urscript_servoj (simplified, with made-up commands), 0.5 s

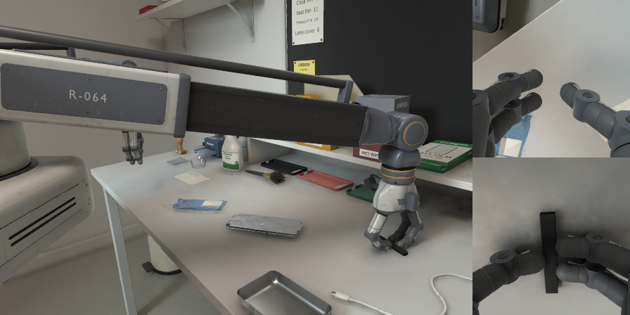R joints 67 78 273 0 -78 -8, 321 -793 758, 0 0 -100, 52 -86 0, 8, tips 0 -14 128, 12 11 129, -12 11 129. L joints -32 89 165 0 -88 -138, 549 -143 890, 2 0 -100, 99 17 2, 15, tips 0 17 146, 12 -15 147, -12 -16 147. Torso joints 636. Camera -303 -602 1138, 94 18 -28, 17 -98 -6
right: servoj([1.1622, 1.3632, 0.273, 0.0022, -1.3585, -0.1346])
right: rq_move(239)
right: set_thumb([0.000, -0.014, 0.128])
right: set_index([0.012, 0.011, 0.129])
right: set_middle([-0.012, 0.011, 0.129])
left: servoj([-0.5625, 1.5518, 0.165, -0.0060, -1.5353, -2.4102])
left: rq_move(224)
left: set_thumb([0.000, 0.017, 0.146])
left: set_index([0.012, -0.015, 0.147])
left: set_middle([-0.012, -0.016, 0.147])
set_torso([0.636])

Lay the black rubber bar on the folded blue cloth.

right: servoj([1.1623, 1.3722, 0.272, 0.0022, -1.3702, -0.1344])
right: rq_move(244)
right: set_thumb([0.000, -0.013, 0.128])
right: set_index([0.012, 0.009, 0.129])
right: set_middle([-0.012, 0.010, 0.130])
left: set_thumb([0.000, 0.016, 0.146])
left: set_index([0.012, -0.016, 0.147])
